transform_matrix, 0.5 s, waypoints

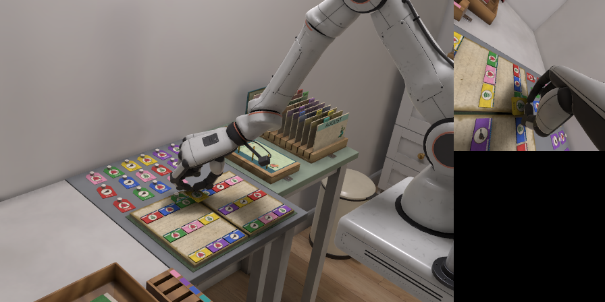R 625 193 45, 27 1 -96, 46 88 13, 0, tips 24 53 155, 26 80 157, 9 64 89, -14 60 80, -31 59 72. Base. Camera -253 1001 825, 60 -64 -48, -69 -72 9
matrix: -0.846 0.459 0.270 0.625 0.478 0.878 0.007 0.193 -0.234 0.135 -0.963 0.045; gripper: 0.000; thumb: 0.024 0.053 0.155; index: 0.026 0.080 0.157; middle: 0.009 0.064 0.089; ring: -0.014 0.060 0.080; little: -0.031 0.059 0.072
base: 0.000 0.000 0.000

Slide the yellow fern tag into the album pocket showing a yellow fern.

matrix: -0.844 0.459 0.277 0.597 0.480 0.877 0.010 0.216 -0.239 0.141 -0.961 0.025; thumb: 0.026 0.065 0.149; index: 0.028 0.068 0.151; ring: -0.015 0.061 0.079; little: -0.030 0.059 0.072
